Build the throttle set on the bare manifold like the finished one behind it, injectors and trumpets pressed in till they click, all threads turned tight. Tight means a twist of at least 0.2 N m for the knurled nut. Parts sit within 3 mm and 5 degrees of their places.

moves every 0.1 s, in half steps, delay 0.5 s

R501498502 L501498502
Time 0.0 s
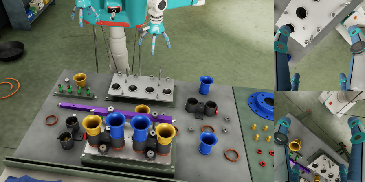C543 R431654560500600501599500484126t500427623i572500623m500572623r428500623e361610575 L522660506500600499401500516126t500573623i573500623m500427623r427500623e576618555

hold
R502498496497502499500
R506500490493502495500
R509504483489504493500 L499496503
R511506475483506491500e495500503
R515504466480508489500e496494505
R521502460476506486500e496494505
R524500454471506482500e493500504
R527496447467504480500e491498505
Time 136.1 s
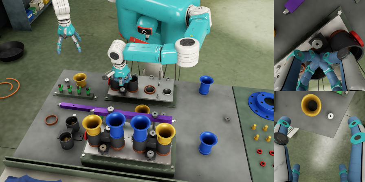C543 R413673522500600500419499558126t500427623i572500623m500572623r428500623e394612591 L483692477506599509400506501011t500513619i510500618m500489618r490500618e548629452

L508504549471486503500
L506514534485492502500
L503522517496498500500
L503516505
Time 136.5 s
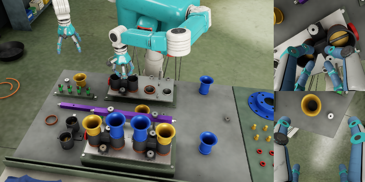C543 R413673522500600500419499558126t500427623i572500623m500572623r428500623e394612591 L485689489508598481401505484032t500523623i523500623m500477623r477500623e537622459

hold
hold
L499510503
L499524503
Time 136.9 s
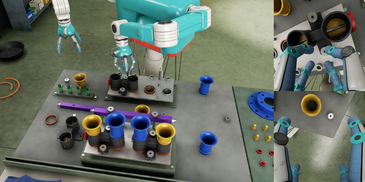C543 R413673522500600500419499558126t500427623i572500623m500572623r428500623e394612591 L486692497509593466403500476032t500523623i523500623m500477623r477500623e528622465

L500534504
L501538502
L501532502
L503524501498498501500
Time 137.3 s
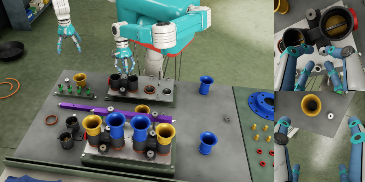C543 R413673522500600500419499558126t500427623i572500623m500572623r428500623e394612591 L486694497509593466403500476032t500523623i523500623m500477623r477500623e528623465

L503512501498488501500
L500500500500482500500t500496500i496500500m500503500r504500500
L498496501500486500500t500495500m500504500
Lt500495500i495500500m500504500r505500500
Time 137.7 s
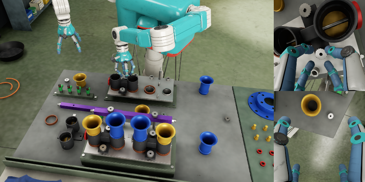C543 R413673522500600500419499558126t500427623i572500623m500572623r428500623e394612591 L486702498509593466403501476032t500523623i523500623m500477623r477500623e527628465

Lt500495500i495500500m500504500r505500500
L503498501500502500500t500500499i495500500m500504500r505500500
Lt500493497i491500496m500508497r509500496
L503498501500504500500t500479488i472500482m500526483r527500482
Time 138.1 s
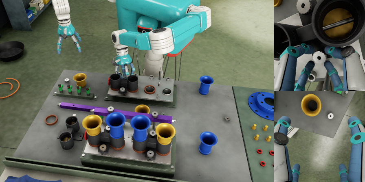C543 R413673522500600500419499558126t500427623i572500623m500572623r428500623e394612591 L486704497512593466406500467029t500521623i522500623m500478623r478500623e526630466

L503498501500514500500t500470479i461500467m500537469r539500467
L503498501500524500500t500470478i461500467m500537468r539500467
L503498501500524500500i466500472r538500468
L503498501501516502500m500536469r537500469
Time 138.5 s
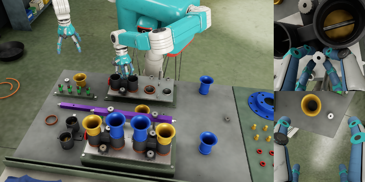C543 R413673522500600500419499558126t500427623i572500623m500572623r428500623e394612591 L486704497512593466406500467024t500519623i519500624m500482623r481500624e526630466

L503498501500510500500i466500473m500536470
L501498502502506499500
L501498502502504499500
hold
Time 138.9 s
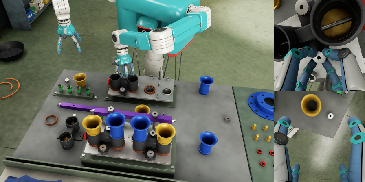C543 R413673522500600500419499558126t500427623i572500623m500572623r428500623e394612591 L486704497508593465402500478019t500517623i514500621m500484622r484500622e527629465

hold
R501500497500498500500t500508500i492500500m500492500r508500500 Lt500484491i481500489m500521488r521500488
R500502493500494500500t500512500i488500500m500488500r512500500 Lt500499500i499500500m500501500r501500500
R501504490500490500500t500511500i489500500m500489500r511500500 Lt500501500i501500500m500499500r499500500
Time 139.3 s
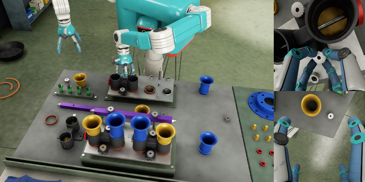C543 R413673522500600500419499558126t500427623i572500623m500572623r428500623e394612591 L486704497506593465401500483019t500517623i515500621m500484622r484500622e527628465

R502504487500488500500t500509499i490500499m500490499r510500499 Lt500502500i503500500m500498500r498500500
R500506484498486501500t500506500i490500500m500490500r510500500 Lt500503499i504500500m500497499r497500499
R501508481498484501500t500505500i489500500m500489500r511500500 Lt500504499i506500501m500495499r495500500
R501510478500480500500t500505500i488500500m500488500r512500500 Lt500504500i509500502m500495500r495500501
R499512475500478500500t500506500i489500500m500489500r511500500 L502498499500498500500i509500502m500496501
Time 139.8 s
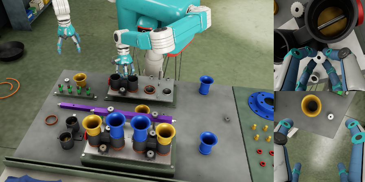C543 R413673521500600501417499556113t500437624i563500624m500563624r437500624e395613590 L486704498506593465401500484022t500518624i515500621m500483623r483500622e527628465

R500514472500476500500t500508500i489500500m500489500r511500500 L500498500500490500500i505500502
R501516474500476500500t500508500i488500500m500488500r512500500 L500494500500482500500i501500501
R501516474500474500500t500509500i488500500m500488500r512500500 L501480502
R501516474500474500500t500509500i488500500m500488500r512500500 L501464502
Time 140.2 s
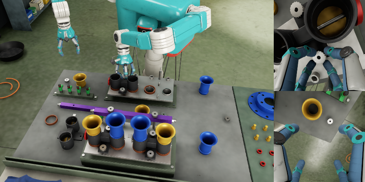C543 R413675517500600500411500546093t500445623i551500623m500551623r449500623e395615586 L486704498506593465401500484030t500522623i519500621m500479622r479500622e527628465

R501516474498476501500t500512500i487500500m500487500r513500500 L500442500
R499516475498476501500t500512500i488500500m500488500r512500500 L502428496
R499516475500474500500t500512500i494500500m500494500r506500500 L506432483503498501500
R501518474500474500500t500513499i495500499m500495499r505500499 L512444465506498503500
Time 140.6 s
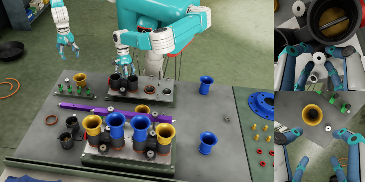C543 R413679511500600500404500529070t500454623i537500624m500537624r463500624e396618580 L486704497509593466403501476034t500524623i525500623m500476623r476500623e527628465

R501520474500476500500t500505498i491500497m500491497r509500497 L521464441511500503500
R501520474498476501500t500515493i475500487m500475487r525500487 L528480421514500504500
R502518476498476501500t500502500i497500499m500497499r503500499 L532492407515500503500
R500518477500474500500t500511496i488500493m500488493r512500493 L533496402516500504500
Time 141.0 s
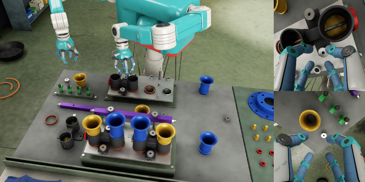C543 R413684505500600500400500510042t500468623i524500624m500524624r476500624e398621574 L486691497509594466403500476034t500524623i525500623m500476623r476500623e531620463

R500520477500474500500t500496504i512500506m500512506r488500506 L533498402516500504500
R500520477500476500500t500497503i511500505m500511505r489500505 L533502402516500504500e585506476
R500520477500476500500 L533506402516500504500
R501520478498476501500 L533508405515500503500
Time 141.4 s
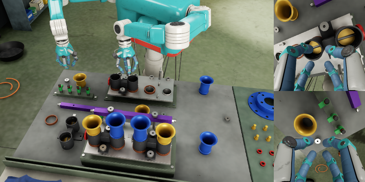C543 R413689499500600500400500491013t500482620i508500618m500509618r492500618e400625569 L491685482506596474403500476034t500524623i525500623m500476623r476500623e548619453

R500520479498476501500 L531510410514500504500
R500520479500476500500 L529510418512500505500
R502518480500478500500 L521510437509500504500
R502514483498480501500 L516506456508500502500
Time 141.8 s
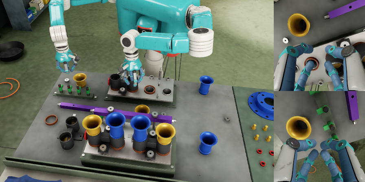C543 R413694493501600500404501472023t500481623i517500622m500517622r483500622e403629563 L498685460503599487403500476034t500524623i525500623m500476623r476500623e567621447

R499512487498484501500 L508502477
R500510488500486500500
R501508490500488500500 L501498502
R500506493500490500500
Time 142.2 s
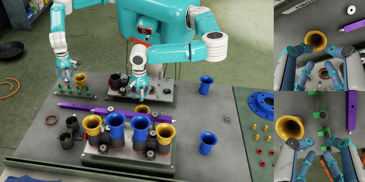C543 R412699488501600500411501454027t500480623i520500623m500520623r480500623e406633559 L504688441500600498403500475034t500524623i525500623m500476623r476500623e577625446

R501502497
hold
hold
R501506502
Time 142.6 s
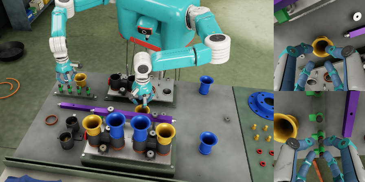C543 R412702485501600500417500444027t500480623i520500623m500520623r480500623e408635556 L506689437500600500403500475034t500524623i525500623m500476623r476500623e577626446

R500516504501500502500 L501496502
R500524504
R501524502t500505500i496500500m500496500r504500500
R503520501i495500500m500495500r505500500
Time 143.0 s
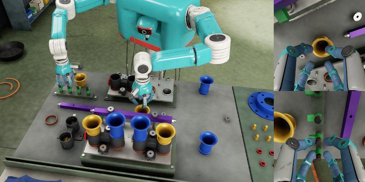C543 R412703484501600500419500441027t500480623i520500623m500520623r480500623e409636555 L506689437500600500403500475034t500524623i525500623m500476623r476500623e577626446

R501514502t500505500i495500500m500495500r505500500
R499506503t500505500i495500500m500494500r505500500
Rt500505500i495500500m500494500r505500500
Rt500505500i494500500m500494500r506500500
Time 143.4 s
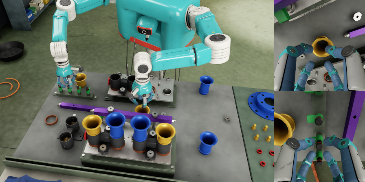C543 R412708484500600500419500441026t500481623i520500623m500520623r480500623e409638555 L506689437500600500403500475034t500524623i525500623m500476623r476500623e577625446

Rt500506500i494500500m500494500r506500500
Rt500502499i498500499m500497499r502500499
Rt500515490i479500486m500477485r522500486
Rt500527478i463500466m500462465r537500466
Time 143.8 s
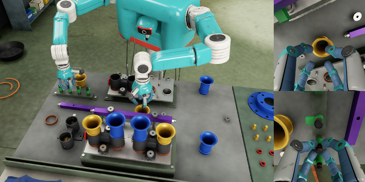C543 R412710484500600500419500441012t500487623i514500623m500513624r486500624e409640555 L506689437500600500403500475034t500524623i525500623m500476623r476500623e577625446

Rt500534467i458500450m500456448r543500449
Rt500533469i459500452
Rt500532470m500457449
R503496501
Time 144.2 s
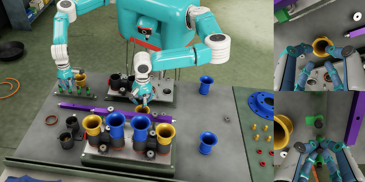C543 R412710484500600500419500441009t500489624i511500623m500511624r489500624e409640555 L506689437500600500403500475034t500524623i525500623m500476623r476500623e577625446

hold
hold
hold
hold
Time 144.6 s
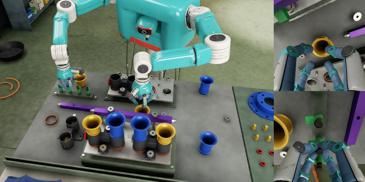C543 R412710484500600500419500441006t500491622i510500623m500511623r489500623e409640555 L506689437500600500403500475034t500524623i525500623m500476623r476500623e577625446

R503496501
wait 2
R503476501
R504456500500500500500
R518434499
R532420500t500531471m500457448
R552414498
R572418497
R590432499e520452483
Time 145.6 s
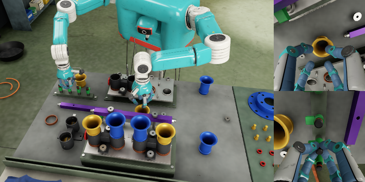C543 R412707484500600500419500441006t500491622i509500623m500511623r489500623e409637555 L506689437500600500403500475034t500524623i525500623m500476623r476500623e577625446

R598450501e524460481
R605462506e526474478
R607468512
R608468518
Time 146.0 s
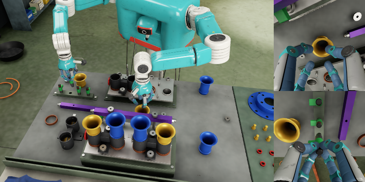C543 R421691483500600500419500441006t500491622i509500622m500511623r489500623e410628554 L506689437500600500403500475034t500524623i525500623m500476623r476500623e577625446

R606470524
R606478531
R604486536
R603498542t500531472i459501453r543501449
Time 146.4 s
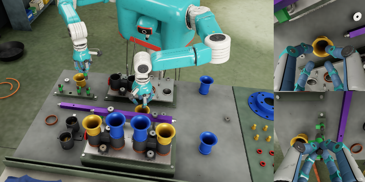C543 R443681484499600500419500441006t500491622i509500622m500511623r489500623e416621549 L506689437500600500403500475034t500524623i525500623m500476623r476500623e577625446

R599510547
R594528550
R585540550
R575550549
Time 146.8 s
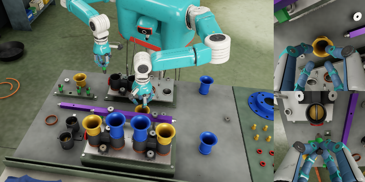C543 R466676489499600500419500441006t500491622i509500622m500511623r489500623e422616545 L506689437500600500403500475034t500524623i525500623m500476623r476500623e577625446

R562554543
R542550533
R525540520
R512522509
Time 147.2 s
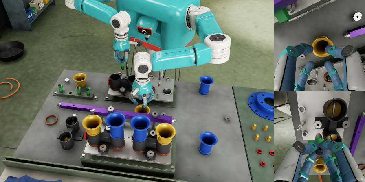C543 R487680500499600500419500441006t500491622i509500622m500511623r489500623e430617540 L506689437500600500403500475034t500524623i525500623m500476623r476500623e577625446

hold
hold
hold
Rt499530473i459501453m499457447r543501448
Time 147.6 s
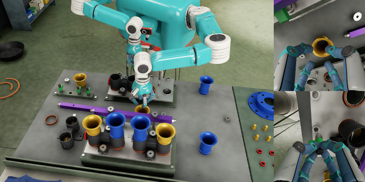C543 R499691508499600500419500441006t500491622i509500622m500511623r489500623e435623536 L506689437500600500403500475034t500524623i525500623m500476623r476500623e577625446

hold
R498498501
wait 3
R502500503498500504500
R504504502497502506500t499530473i459501453m499457447r543501448
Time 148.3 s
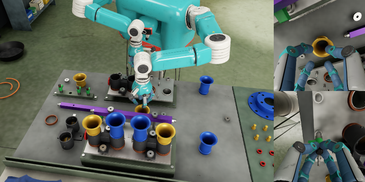C543 R499693508500600500419500441006t500491622i509500622m500511623r489500623e435623536 L506689437500600500403500475034t500524623i525500623m500476623r476500623e577625446

R504504502498502508500t499530473i459501453m499457446r543501448
R502506503497502506500t499530473i459501453m499457446r543501448
R502510503i459501453m499457446r543501448
R502514503t499530474i459501453m499457446r543501448
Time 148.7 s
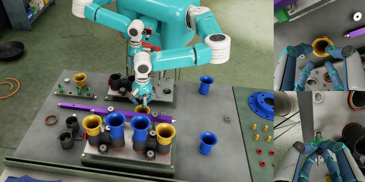C543 R499694508499600500419499441006t500491622i509500622m500511623r489500623e436623536 L506689437500600500403500475034t500524623i525500623m500476623r476500623e577625446

R501514502501500502500t499530474i459501453m499457446r543501448
R501514502t499530474i459501453m499457446r543501448
R501516502t499530474i459501454m499457446r543501448
R501516502t499530474i459501454m499457446r543501448
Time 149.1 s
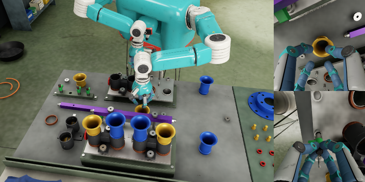C543 R500696509494600498418494442006t500491622i509500622m500511623r489500623e438623535 L506689437500600500403500475034t500524623i525500623m500476623r476500623e577625446

R501524502t499530474i459501454m499457447r543501448
R500530500t500532470i459500452m500457450r543500451e505510497
Re505510497
hold
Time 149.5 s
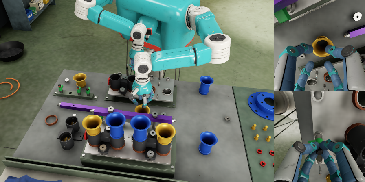C543 R500699509494600498419494442006t500491622i509500622m500511623r489500623e439625534 L506689437500600500403500475034t500524623i525500623m500476623r476500623e577625446

R500520500
R501510502
R501502502
R501496502
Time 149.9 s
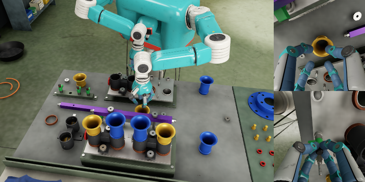C543 R500699509493600498419493442006t500491622i509500622m500511623r489500623e439624534 L506689437500600500403500475034t500524623i525500623m500476623r476500623e577626446

R501494502
hold
hold
Rt500519487i473500480m500472479r528500479
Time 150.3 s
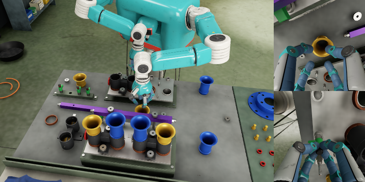C543 R500699509493600498419494442006t500491622i509500622m500511623r489500623e439624534 L506689437500600500403500475034t500524623i525500623m500476623r476500623e577626446

Rt500501500i499500500m500499500r501500500
Rt500499500i501500500m500501500r499500500
Rt500498500i503500500m500502500r497500500
Rt500497499i503500499m500503499r497500499
Rt500494499i506500499m500506499r494500499
Rt500493500i506500500r495500500
Rt500495501m500504500
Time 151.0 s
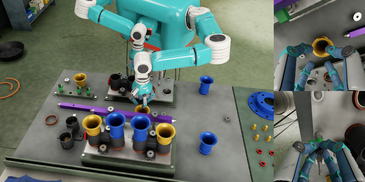C543 R500699509494600498419494442010t500489623i511500623m500513624r487500624e439623534 L506689437500600500403500475034t500524623i525500623m500476623r476500623e577626446

Rr499500500
hold
R501490502
R501474502
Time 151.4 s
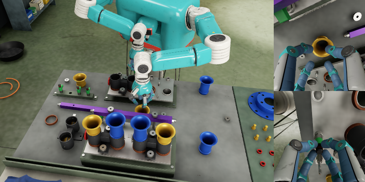C543 R500699509494600498419494442021t500484622i516500622m500517623r483500623e439623534 L506689437500600500403500475034t500524623i525500623m500476623r476500623e577626446

R493458500t500499500i502500500m500501500r498500500
R482446497
R463450489499500498500t500499500
R442462480
R422478474501498497500
